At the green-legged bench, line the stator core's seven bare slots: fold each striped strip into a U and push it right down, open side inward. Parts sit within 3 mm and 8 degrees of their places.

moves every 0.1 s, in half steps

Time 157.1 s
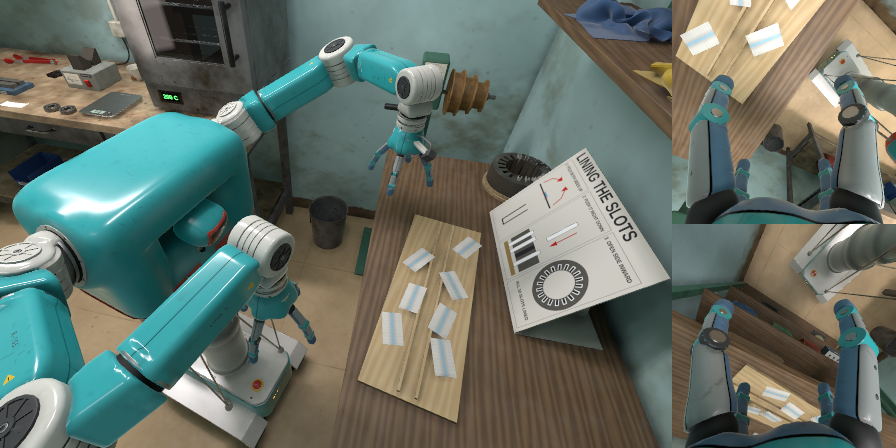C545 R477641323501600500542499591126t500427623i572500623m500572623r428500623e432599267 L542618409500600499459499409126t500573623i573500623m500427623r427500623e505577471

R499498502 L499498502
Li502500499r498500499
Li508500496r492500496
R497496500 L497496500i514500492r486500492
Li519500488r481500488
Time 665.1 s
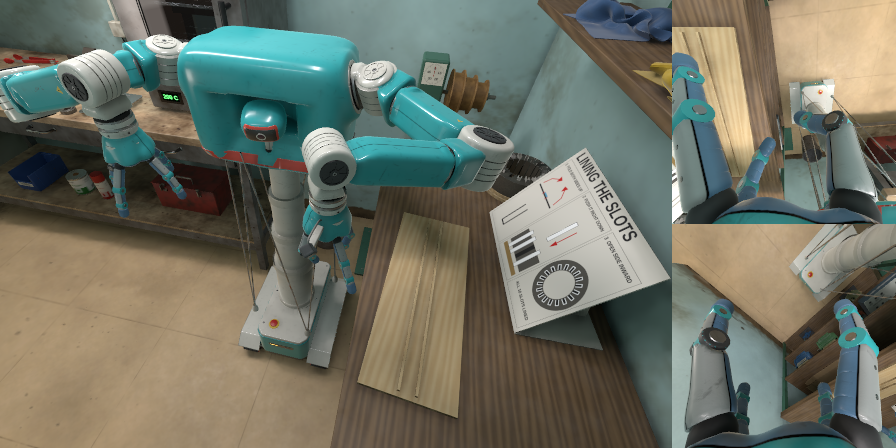C545 R409607376500600500597500477126t500427623i572500623m500572623r428500623e349575409 L500621347500600501411501454034t500524623i596500608m500477623r404500608e566582374

hold
hold
hold
hold
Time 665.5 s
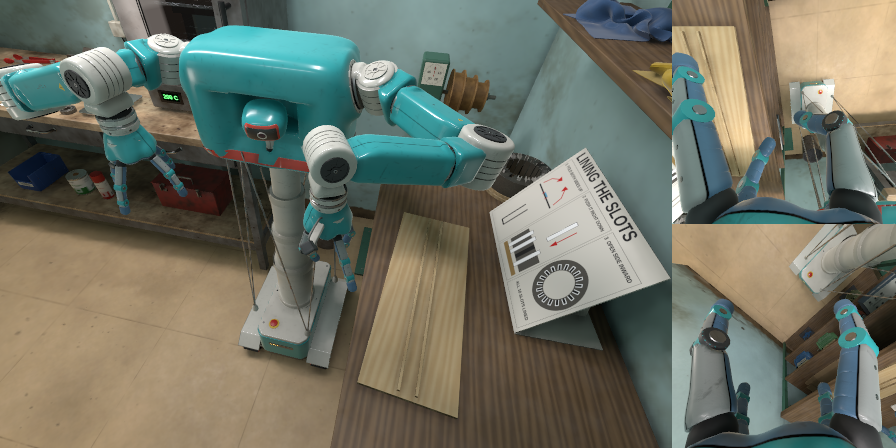C545 R410607377500600500597500477126t500427623i572500623m500572623r428500623e348575409 L500621348500600500411500454034t500524623i596500608m500477623r404500608e566582374

hold
hold
B500500500
B499500504
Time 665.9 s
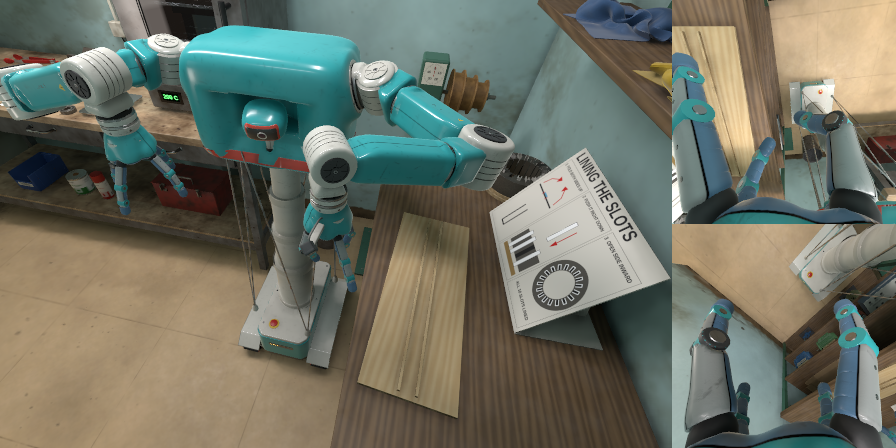C545 R410607377500600500597500477126t500427623i572500623m500572623r428500623e348575409 L500621348500600500411500454034t500524623i596500608m500477623r404500608e566582374

B499500511
B498500522
B496500533
L503496505 B495501540
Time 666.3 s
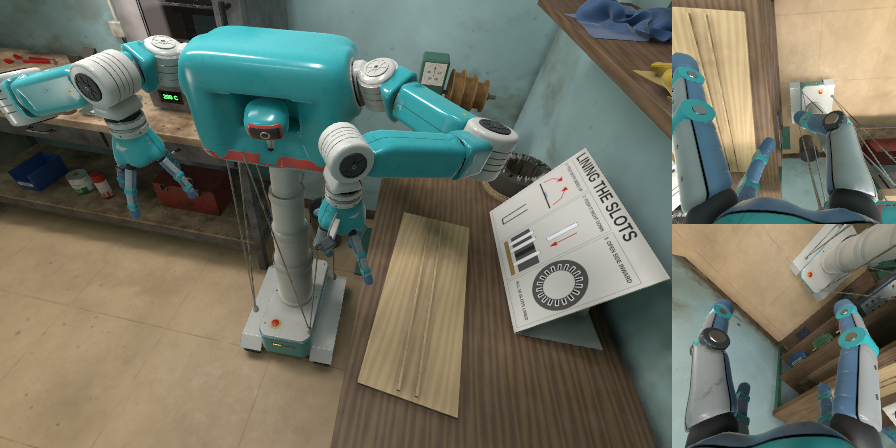C545 R414607375500600500599500483126t500427623i572500623m500572623r428500623e351575404 L506621352500600500414500449034t500524623i596500608m500477623r404500608e570582381

R502496501 B494503547
R501498498 B493504555
B492505564
R503498503 L503498503 B491507571
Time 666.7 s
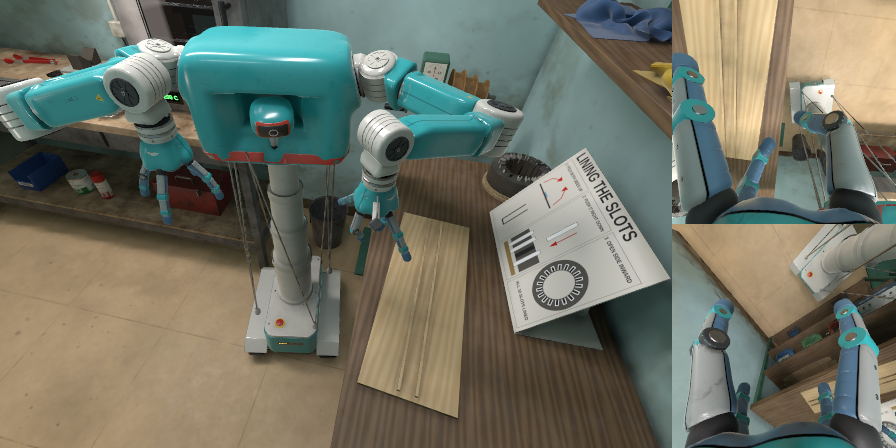C545 R430607372500600500600500500126t500427623i572500623m500572623r428500623e361575391 L524621365500600500424500435034t500524623i596500608m500477623r404500608e581582402

B491510577
R500498500 B490512585
B490513591
B490515597
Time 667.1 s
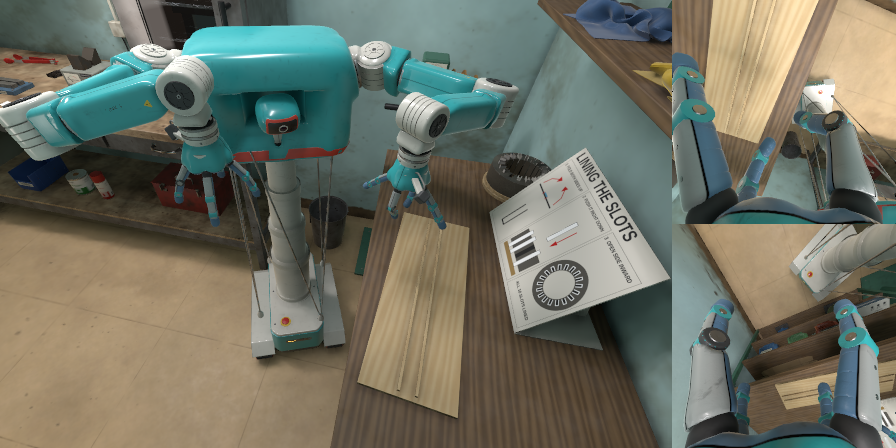C545 R446607371500600500598500517126t500427623i572500623m500572623r428500623e376575377 L540621381500600500436500423034t500524623i596500608m500477623r404500608e590582431

B491518600
R502498501 L502498501 B492520602
R503498500 B493522602
B493524597
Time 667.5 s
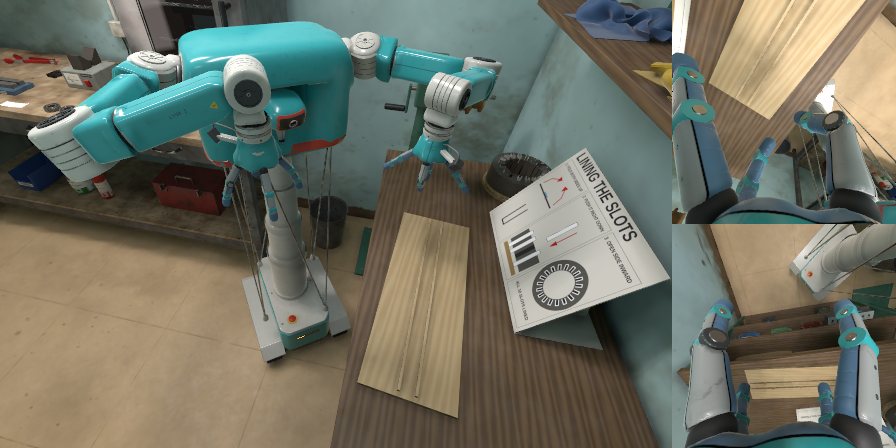C545 R470607375500600500590500543126t500427623i572500623m500572623r428500623e399575364 L559621409500600500459500409034t500524623i596500608m500477623r404500608e594582466

B494527589
B494530583
L500498500 B495532574
B496534565
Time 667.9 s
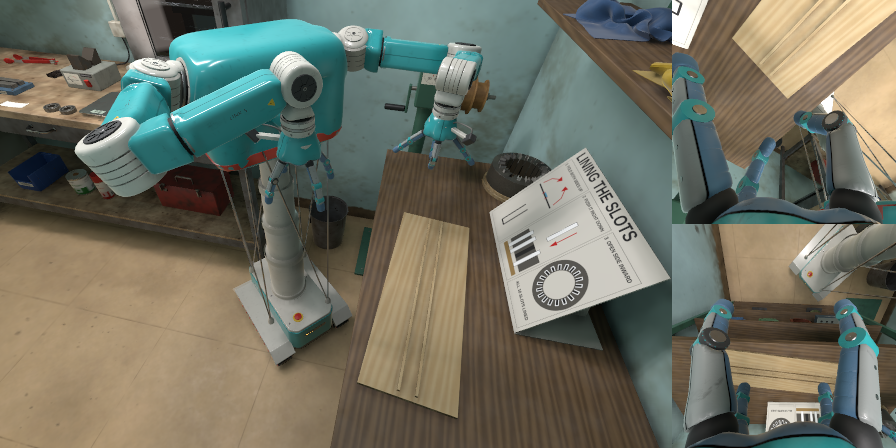C545 R488606381501600500580500560126t500427623i572500623m500572623r428500623e421575355 L567621432500600500478500402034t500524623i596500608m500477623r404500608e590582496

B496536556
B497538540
R496498499 L497496497 B497539533
B498541520
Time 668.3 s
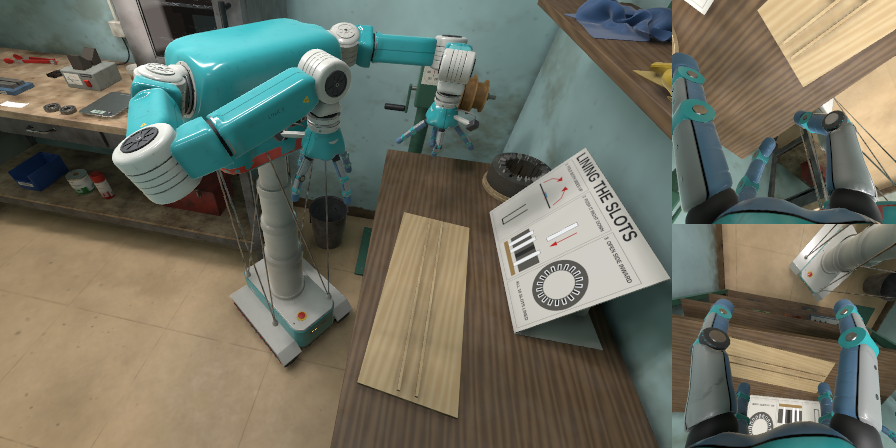C545 R497607385500600500573500568126t500427623i572500623m500572623r428500623e436575351 L571621444500600500489500401034t500524623i596500608m500477623r404500608e586582513

R497498500 L498498499
hold
R496496502
L497496500
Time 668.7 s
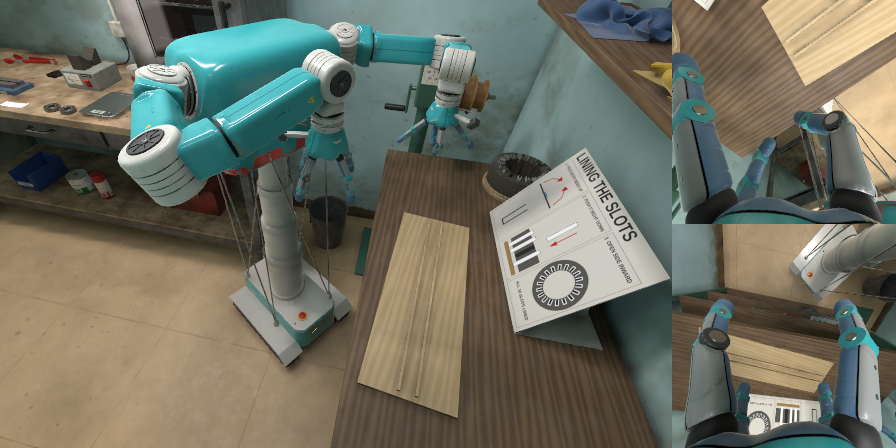C545 R498607385501600500572500570126t500427623i572500623m500572623r428500623e438575351 L571621445500600500491500400034t500524623i596500608m500477623r404500608e585582515

hold
hold
hold
hold
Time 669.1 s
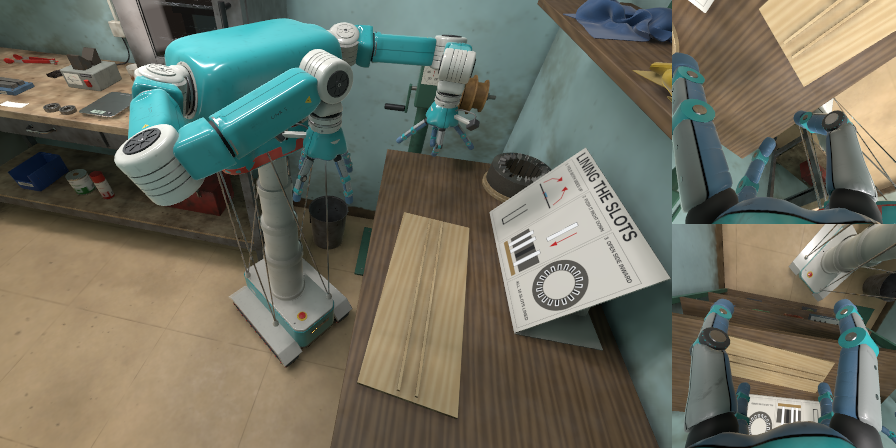C545 R497606385501600500572500569126t500427623i572500623m500572623r428500623e437575351 L571621445500600500490500401034t500524623i596500608m500477623r404500608e585582514

hold
hold
R499494502 L499494502 B500500500
R497482503e502492501 L497482503e499486502
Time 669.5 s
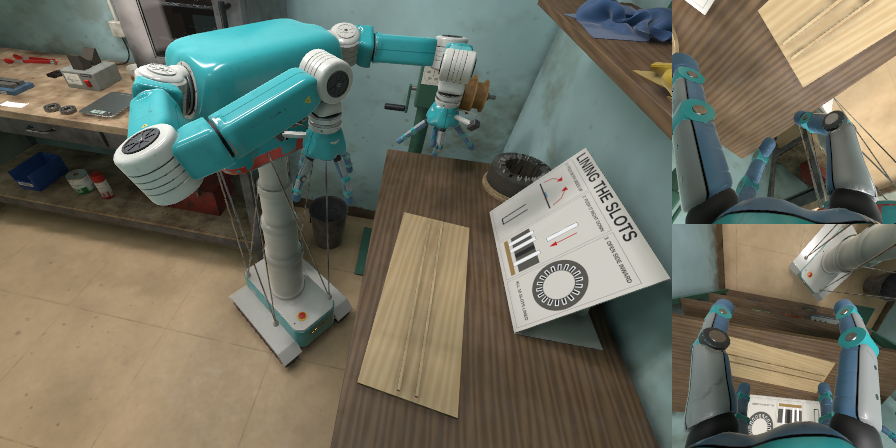C545 R497606384500600500573500568126t500427623i572500623m500572623r428500623e437575351 L571620443500600500489500401034t500524623i596500608m500477623r404500608e586582513

R499468502e503480500 L499468502e500472500
R500454503e504468501 L499454504e499458502
R498446506e506460502 L496444507e499452502
R497438503e503454503 L497438503e498448499
